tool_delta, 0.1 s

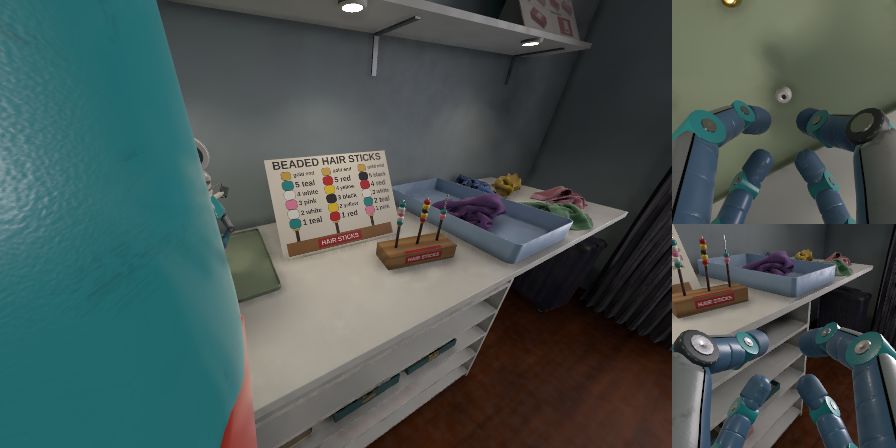R 223 262 14, 44 1 90, 64 70 -31, 30, tips 0 -22 123, 22 0 123, 0 21 123, -22 0 123. L -290 296 442, 0 100 0, 79 0 61, 26, tips 0 20 123, 20 0 123, 0 -19 123, -19 0 123. Base. Head 58 28. Camera 408, 0 47 88, 100 0 0

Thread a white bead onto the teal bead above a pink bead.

R500500500500500500499t500500500i500500500m500500500r500500500 L497493537500500490499t500500500i500500499m500500500r501500500 B500500500
